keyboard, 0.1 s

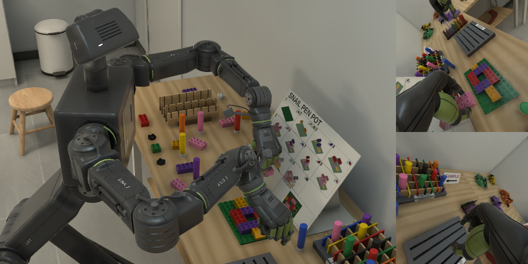R 206 959 1011, 1 100 0, 80 0 -60, 26, tips 15 18 124, 15 75 125, 6 44 74, -10 40 66, -21 39 60. L 205 1003 1352, -4 100 9, -30 -10 95, 16, tips 15 -25 124, 15 -66 125, 7 -45 63, -10 -42 56, -22 -42 51. Base. Camera 1143, 1 54 84, 100 -2 0

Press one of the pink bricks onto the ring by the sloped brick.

L> a3 f12 s25 x15
